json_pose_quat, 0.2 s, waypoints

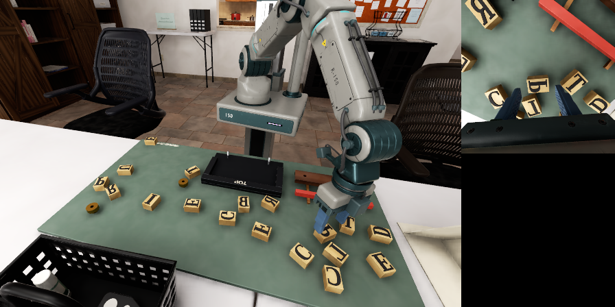R 552 361 68, 0 -1 -100, -72 69 -1, 58. Base. Camera 927 263 476, -75 -32 -57, -40 92 1
{"arm": {"position": [0.552, 0.361, 0.068], "rotation": [0.002, 0.393, -0.919, 0.005], "gripper": 0.058}, "base": [0.000, 0.000, 0.000]}

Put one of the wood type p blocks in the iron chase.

{"arm": {"position": [0.552, 0.360, 0.050], "rotation": [0.000, 0.394, -0.919, 0.001]}}
